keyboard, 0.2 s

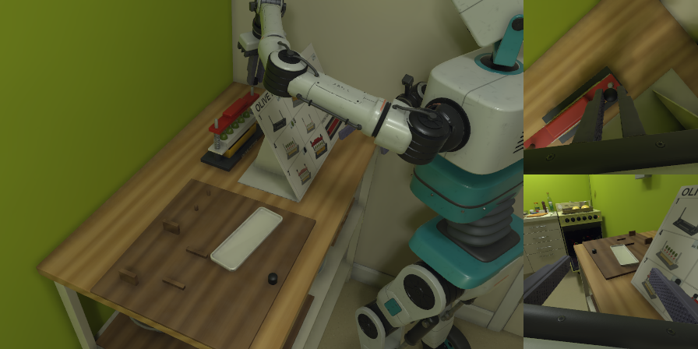R 284 729 1014, -71 16 -68, -65 21 73, 128. L -6 690 1272, -14 96 24, 85 -1 53, 21. Base. Camera 885, 1 64 77, 100 -2 0

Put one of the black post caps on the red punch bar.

L> a4 f6 w8 x10
